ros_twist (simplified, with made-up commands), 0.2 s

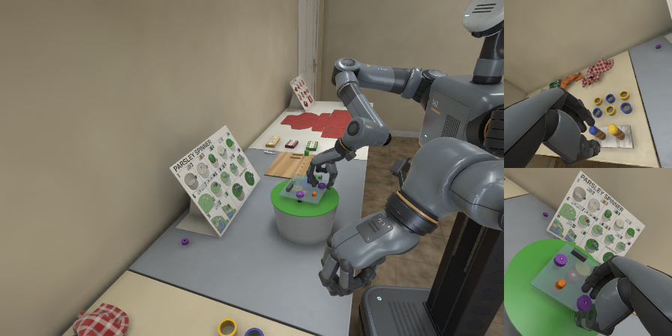R 471 35 172, 0 1 -100, 90 -43 0, 30, tips 17 23 124, 26 70 125, 6 70 125, -13 40 66. L 475 519 289, -1 -1 -100, -97 -25 1, 23, tips 16 -27 124, 25 -67 125, 6 -67 125, -13 -40 66. Base. Camera 564 835 662, 15 -87 -47, -99 -13 -7

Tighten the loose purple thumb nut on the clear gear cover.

right_twist: {linear: {x: 0.000, y: 0.000, z: 0.000}, angular: {x: 0.00, y: 0.00, z: 0.00}}
right_gripper: {position: 0.031}
right_thumb: {thumb_x: 0.000, thumb_y: 0.000, thumb_z: 0.000}
right_index: {index_x: 0.000, index_y: 0.000, index_z: 0.000}
right_middle: {middle_x: 0.000, middle_y: 0.000, middle_z: 0.000}
right_ring: {ring_x: 0.000, ring_y: 0.000, ring_z: 0.000}
left_twist: {linear: {x: 0.000, y: 0.000, z: 0.000}, angular: {x: 0.00, y: 0.00, z: 0.00}}
left_gripper: {position: 0.023}
left_thumb: {thumb_x: 0.000, thumb_y: 0.000, thumb_z: 0.000}
left_index: {index_x: 0.000, index_y: 0.000, index_z: 0.000}
left_middle: {middle_x: 0.000, middle_y: 0.000, middle_z: 0.000}
left_ring: {ring_x: 0.000, ring_y: 0.000, ring_z: 0.000}
cmd_vel: {linear: {x: 0.000, y: 0.000}, angular: {z: 0.00}}
